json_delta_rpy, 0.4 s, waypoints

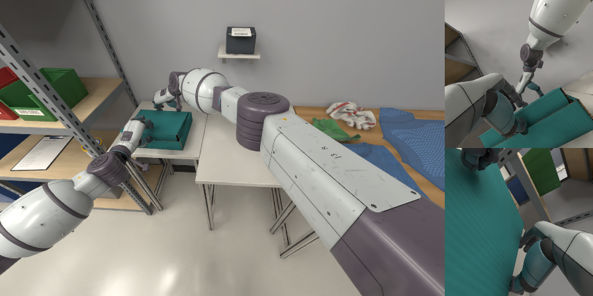R 972 288 60, 45 1 -89, 12 99 7, 76, tips 21 10 153, 30 107 155, 6 106 155. L 745 318 99, 74 -3 -67, -67 3 -74, 28, tips 21 -34 153, 30 -82 154, 6 -82 154. Base. Head 0 48. Camera 216 0 585, 67 0 -74, 0 -100 0

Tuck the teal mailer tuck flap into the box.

{"right": {"position": {"x": -1.8, "y": 1.2, "z": -2.5}, "rotation": {"roll": -0.3, "pitch": 0.0, "yaw": 0.4}, "grip": 0.63, "thumb": {"thumb_x": 2.7, "thumb_y": -0.8, "thumb_z": -0.1}, "index": {"index_x": 1.8, "index_y": -0.9, "index_z": 0.2}, "middle": {"middle_x": 0.0, "middle_y": 0.1, "middle_z": -0.1}}, "left": {"position": {"x": 1.4, "y": 0.1, "z": -2.1}, "rotation": {"roll": 0.0, "pitch": 1.0, "yaw": 0.0}, "grip": 0.23, "thumb": {"thumb_x": 2.0, "thumb_y": -2.0, "thumb_z": -0.1}, "index": {"index_x": 0.0, "index_y": -2.0, "index_z": 0.0}, "middle": {"middle_x": 0.0, "middle_y": -2.0, "middle_z": 0.0}}, "base": {"forward": 0.0, "left": -0.1, "turn_left": 0.0}}
